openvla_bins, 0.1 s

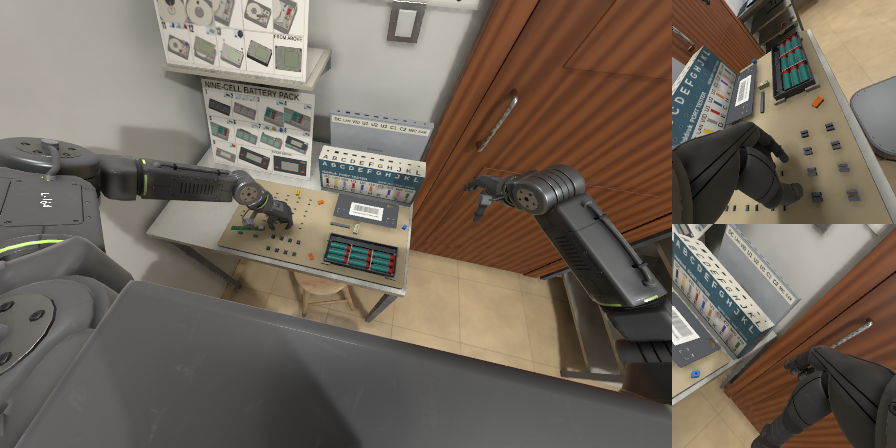R 356 -56 586, 0 50 87, 7 -87 50, 81, tips 13 -10 103, 18 89 104, 3 89 105, -11 90 102, -24 88 86. L -179 11 721, -24 55 80, -94 6 -33, 18, tips 13 -18 105, 13 -60 106, 5 -36 63, -9 -33 55, -18 -32 50. Base. Head 12 60. Camera 696, 0 -50 -87

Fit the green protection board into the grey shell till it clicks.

128 128 128 128 128 128 255 128 128 128 128 128 128 128 128 128 128 128 128 128 128 128 115 125 131 130 143 132 58 128 128 128 128 128 128 128 128 128 128 128 128 128 128 128 128 128 128 128 128
